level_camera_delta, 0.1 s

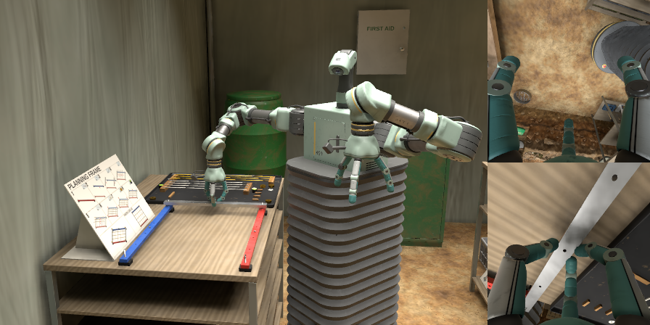R -133 694 1997, -1 100 -5, 14 5 99, 22, tips 0 -25 147, 11 12 143, -11 12 143. L 301 415 1273, 0 100 0, -56 0 83, 142, tips 0 82 147, 71 -41 147, -71 -41 147. Base. Camera 743, 0 26 97, 100 2 0

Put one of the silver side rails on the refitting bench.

R500507500500500500485t500514494i494492496m505492496 L500500500 B500500500
